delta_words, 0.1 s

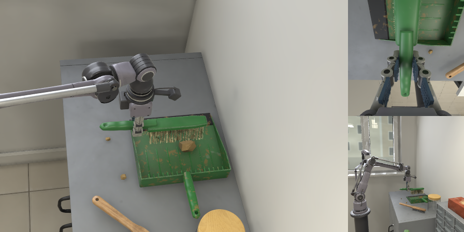R 40 1081 692, 1 100 0, 18 0 -98, 21. Camera 1200, 10 82 56, 99 -13 0

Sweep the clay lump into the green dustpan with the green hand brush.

R left 51 up 5 near 28 tipnear 1 cw 1 close 20
